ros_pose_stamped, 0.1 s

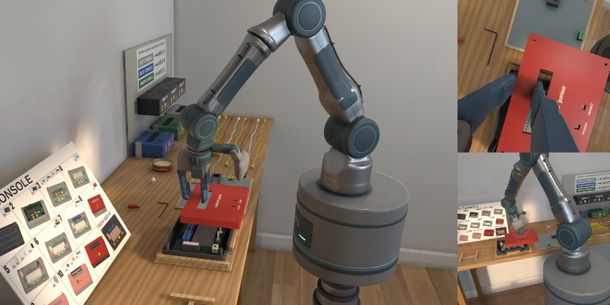R 493 42 87, -9 -25 -96, -93 36 0, 33. Base. Camera 690 1201 660, -21 -91 -35, -98 21 4
pose: {position: {x: 0.4932, y: 0.0420, z: 0.0867}, orientation: {x: 0.562, y: -0.816, z: 0.076, w: 0.109}}
gripper: {position: 0.0332}
base: {forward: 0.0000, left: 0.0000, turn_left: 0.000}

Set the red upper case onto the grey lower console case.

pose: {position: {x: 0.4923, y: 0.0431, z: 0.0876}, orientation: {x: 0.562, y: -0.816, z: 0.076, w: 0.109}}
gripper: {position: 0.0245}
base: {forward: 0.0100, left: 0.0235, turn_left: 0.000}
